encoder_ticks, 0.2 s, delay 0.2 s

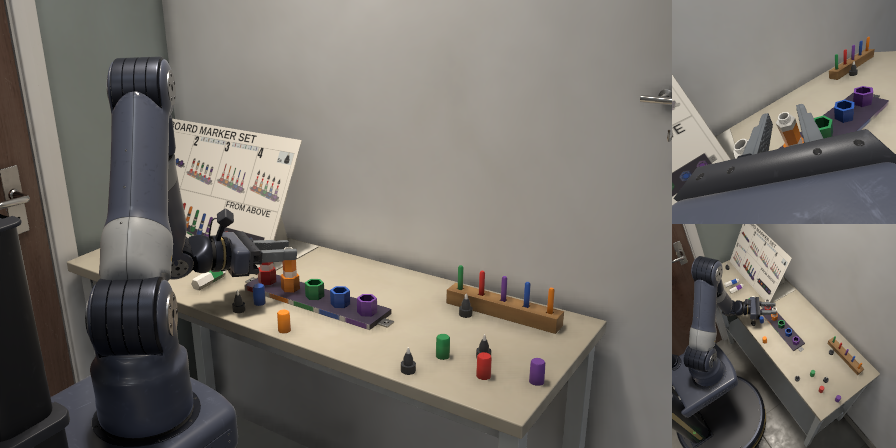R joints -37 42 119 -109 75 -18, 494 73 97, 85 -50 -15, -51 -86 0, 38. Torso joints 454. Base. Camera -555 -839 693, 74 56 -37, 59 -81 -3
1627,2530,3398,809,2897,1844,38,454,0,0,2048

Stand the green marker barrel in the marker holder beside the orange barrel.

1618,2360,3382,923,2739,1594,41,454,0,0,2048
